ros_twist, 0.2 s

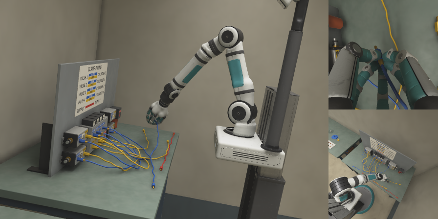R 513 -253 126, 37 -41 -83, -37 76 -53, 4, tips 0 -20 142, 11 -5 146, 5 2 142, -4 4 143, -11 -3 145. Base. Camera 285 1620 565, 9 -98 -19, -98 -12 15

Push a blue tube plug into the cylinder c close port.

twist: {linear: {x: 0.048, y: 0.049, z: 0.015}, angular: {x: 0.15, y: -0.16, z: 0.52}}
gripper: {position: 0.025}
thumb: {thumb_x: 0.000, thumb_y: 0.000, thumb_z: 0.000}
index: {index_x: 0.000, index_y: 0.000, index_z: 0.000}
middle: {middle_x: 0.000, middle_y: 0.000, middle_z: 0.000}
ring: {ring_x: 0.000, ring_y: 0.000, ring_z: 0.000}
little: {little_x: 0.000, little_y: 0.000, little_z: 0.000}
cmd_vel: {linear: {x: 0.000, y: 0.000}, angular: {z: 0.00}}
